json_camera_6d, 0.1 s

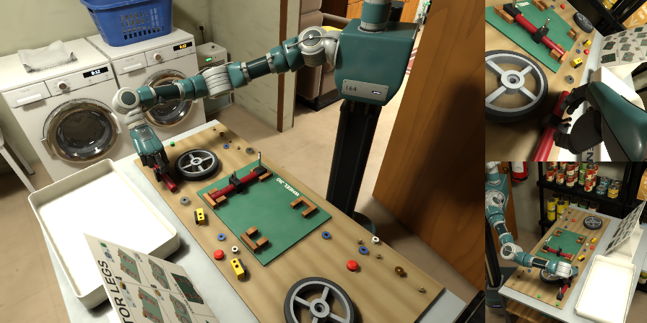R -267 13 1005, 5 77 64, 60 49 -63, 37, tips 15 21 124, 24 72 125, 7 73 125, -10 40 66, -21 40 60. Base. Camera 703, -5 -77 -64
{"arm": {"position": [-0.267, 0.013, 1.005], "rotation": [0.796, -0.417, 0.438, 0.603, 0.490, -0.630], "gripper": 0.037, "thumb": [0.015, 0.021, 0.124], "index": [0.024, 0.072, 0.125], "middle": [0.007, 0.073, 0.125], "ring": [-0.010, 0.040, 0.066], "little": [-0.021, 0.040, 0.060]}, "base": [0.000, 0.000, 0.000]}

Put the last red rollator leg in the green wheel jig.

{"arm": {"position": [-0.268, 0.021, 1.013], "rotation": [0.797, -0.415, 0.439, 0.602, 0.488, -0.632], "gripper": 0.028, "thumb": [0.015, 0.025, 0.124], "index": [0.024, 0.067, 0.125], "middle": [0.007, 0.068, 0.125], "ring": [-0.010, 0.040, 0.066], "little": [-0.021, 0.040, 0.060]}, "base": [0.000, 0.000, 0.000]}
